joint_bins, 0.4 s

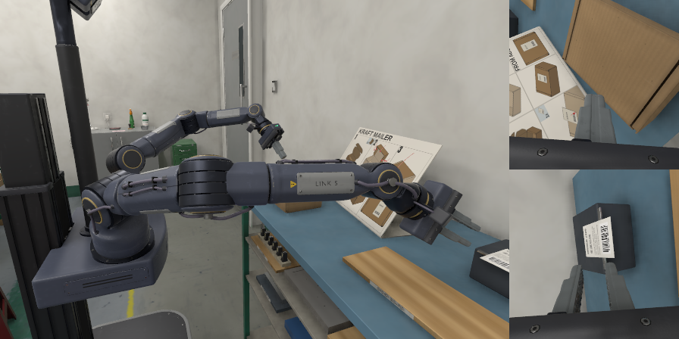R joints 51 57 60 49 -80 29 98, 731 -592 133, 82 -28 -50, -52 2 -86, 24. L joints 27 59 70 64 -41 62 46, 646 78 161, 26 -67 -70, -25 65 -72, 0. Torso joints 407. Base. Camera 159 -932 406, 33 91 -26, 94 -34 0

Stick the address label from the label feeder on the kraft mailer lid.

144 138 106 143 87 51 184 55 128 128 128 128 128 128 128 0 128 128 128 128
